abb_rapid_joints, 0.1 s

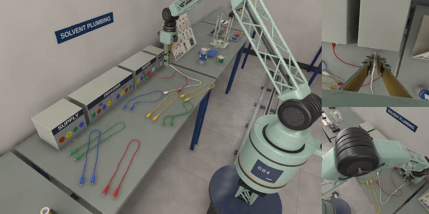R joints 110 46 81 0 53 -20, -277 -846 898, 1 1 -100, -100 0 -1, 12. Torso joints 41. Camera 959 -192 1651, -67 -37 -65, -52 85 5
MoveAbsJ [110.0,46.4,80.8,0.3,53.4,-20.4], vmax, fine, tool0;
g_MoveTo 12.2;
Set_torso [40.8];

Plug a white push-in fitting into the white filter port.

MoveAbsJ [109.7,47.0,80.6,-0.1,52.2,-20.0], vmax, fine, tool0;
g_MoveTo 0.5;
